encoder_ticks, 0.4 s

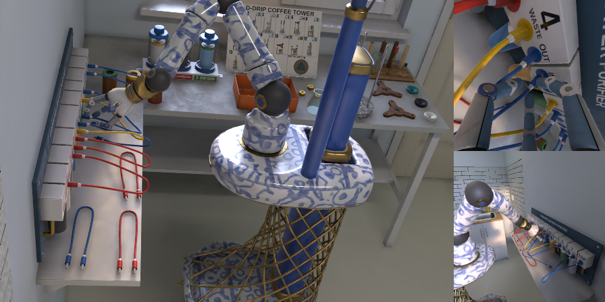R joints 57 45 67 128 -129 44 158, 599 -39 187, 74 -12 -66, 33 -80 51, 27, tips 0 -20 147, 19 11 147, -19 11 147. Torso joints 563. Base. Camera 508 1518 1253, -17 -79 -59, -98 11 14
2691,2562,2812,3509,582,2550,3842,27,0,-20,147,19,11,147,-19,11,147,563,0,0,2048

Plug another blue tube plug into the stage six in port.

2689,2564,2810,3507,581,2551,3842,17,0,-12,147,19,10,146,-12,7,147,563,0,0,2048
